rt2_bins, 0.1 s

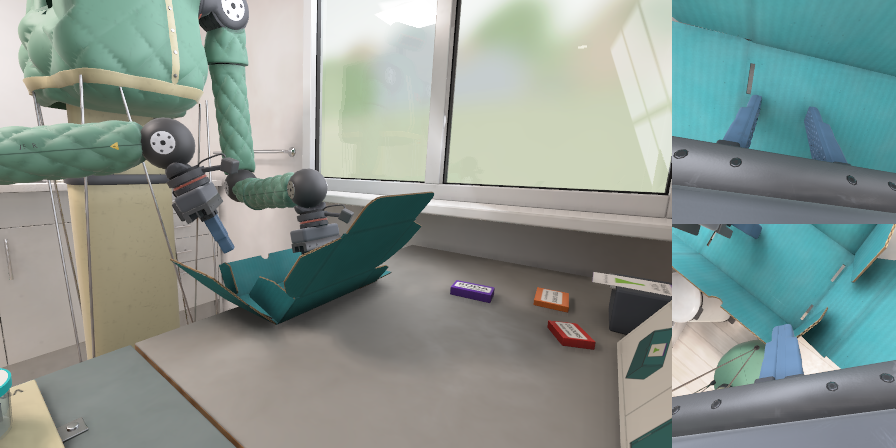R 501 -23 852, 23 38 -90, 76 -64 -7, 0. L 591 160 757, 26 0 -96, -1 -100 0, 49. Base. Camera 1058 -353 1004, -64 75 -17, 76 65 2

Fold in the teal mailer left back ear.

0 135 127 130 123 129 140 227 128 128 128 128 128 128 141 128 128 128
